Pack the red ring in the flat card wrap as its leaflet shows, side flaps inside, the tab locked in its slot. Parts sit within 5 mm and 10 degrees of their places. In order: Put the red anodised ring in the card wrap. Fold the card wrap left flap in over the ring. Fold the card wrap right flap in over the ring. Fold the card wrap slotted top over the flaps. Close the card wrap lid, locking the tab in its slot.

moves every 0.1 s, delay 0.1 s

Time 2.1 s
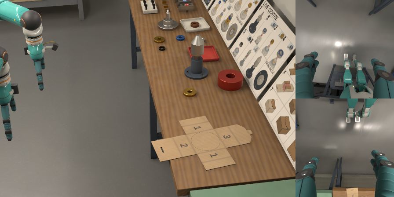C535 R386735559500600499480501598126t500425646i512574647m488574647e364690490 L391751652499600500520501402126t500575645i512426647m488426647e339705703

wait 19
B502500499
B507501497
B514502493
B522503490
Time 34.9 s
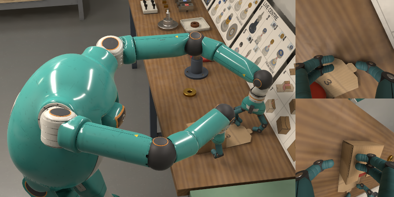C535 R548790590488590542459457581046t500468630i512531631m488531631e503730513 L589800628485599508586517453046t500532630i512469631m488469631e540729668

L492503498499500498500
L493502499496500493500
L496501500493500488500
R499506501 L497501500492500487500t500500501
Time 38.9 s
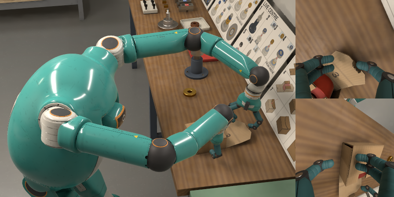C535 R547790590488590542459457581046t500468630i512531630m488531631e503730512 L583793627482598510587520454048t500534630i512469630m488469630e540725671

L485473491499490501500
L481473490499488501500
L477476489500488501500t500496499
L474478488500488501500
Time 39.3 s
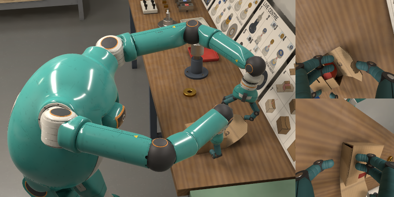C535 R547790590488590542459457581046t500468630i512531630m488531631e502730512 L577782624481598506593520470047t500533629i512469630m488469630e539719675

Ri500501503 L471481488500488501500t500496500
L469485487500488501500
L468490487500488501500t500498501
L466494487500487502500
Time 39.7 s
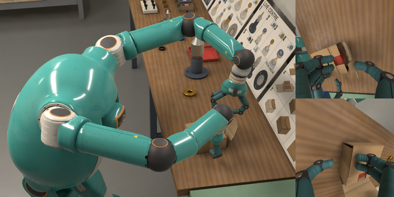C535 R547790590488590542459457581046t500468630i512531630m488531631e502730512 L565774619481598503597519488043t500529628i512469630m488469630e537714679

L467500489499487501500t500501502
L470507492499487500500t500502502
L475513497500487499500t500503503e495497511
L480518502501487498500t500505503
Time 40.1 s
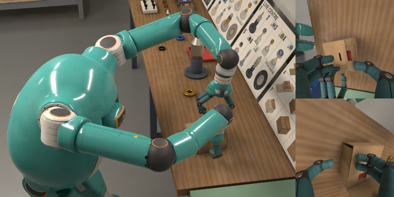C535 R547791590488590542459457581046t500468630i512531631m488531631e502730512 L552773614482598498598518507041t500527627i512469630m488469630e535711684

R498506501 L485518503501487498500t500504503
L488516502501487498500t500502502
L491515501500490499500
L495514501
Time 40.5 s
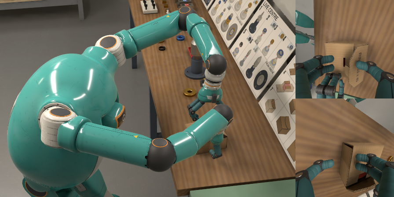C535 R547791590488590542459457581046t500468630i512531630m488531631e502730512 L546780615487599497596514525047t500533630i512469630m488469630e533711688

L498510500
L499506500t500501500
Lt500501500
hold
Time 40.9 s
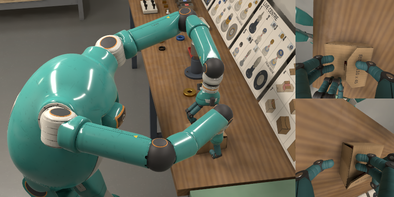C535 R547791590488590542459457581046t500468630i512531630m488531631e502730512 L545783615487599496595514527046t500533630i512469630m488469630e533713688

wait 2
R500506501
R501506502 L500502500t500500501
L500504500
L500505500
Ri500500503 L500505500
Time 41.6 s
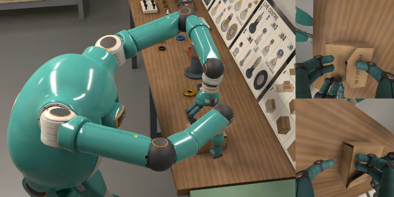C535 R547791590488590542459457581047t500468630i512532630m488531631e503731512 L544784615487599496595514528046t500533630i512469630m488469630e533713688

L500505500500500500500
L500504500t500500501
hold
Ri500499503
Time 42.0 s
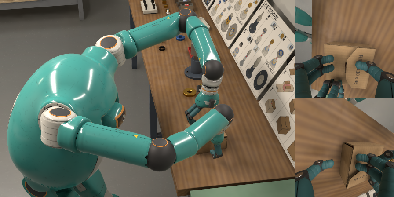C535 R547791590488590542459457581047t500468630i512532630m488531631e503731512 L544785615487599496595513528046t500532630i512469630m488469630e533713688

hold
hold
L500503500
L499505500
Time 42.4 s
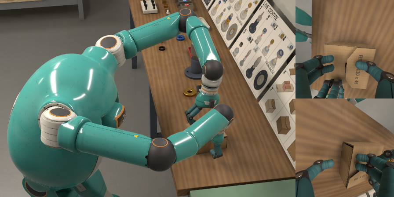C535 R547791590488590542459457581046t500468630i512531630m488531631e503731512 L544785615487599496595513528046t500532630i512469630m488469630e533713688

L499506500t500500501
L499507500
hold
L499504500t500500502
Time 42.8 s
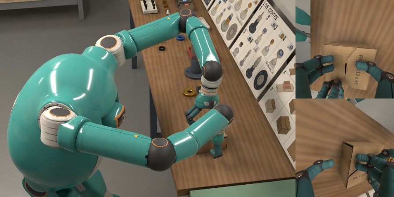C535 R547790590488590542459457581046t500468630i512531630m488531631e503731512 L544786615488599496595512528046t500532629i512469630m488469630e533714688

L500497501
L501490501
L502490500
Lt500500499
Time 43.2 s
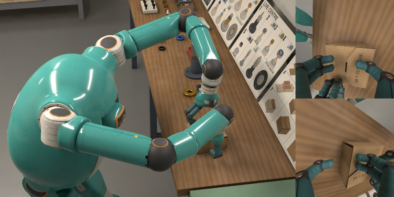C535 R547791590488590542459457581046t500468630i512531630m488531631e503731512 L544783615487599496595513528046t500532631i512469630m488469630e533713688

hold
hold
Lt500500499
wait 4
L502501501
hold
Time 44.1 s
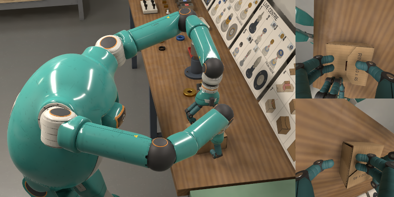C535 R547791590488590542459457581046t500468630i512531630m488531631e503731512 L544783615487599496595514527046t500532630i512469630m488469630e533713688

hold
hold
R499490500t500496506i500510514m500509511 L500485501t500504506i500491511m500490511
R499475497t500488514i500515519m500512515 L497469503t500512514i500487515m500487515
R497466487t500485515i500513513m500511512e494478488 L489464511t500515514
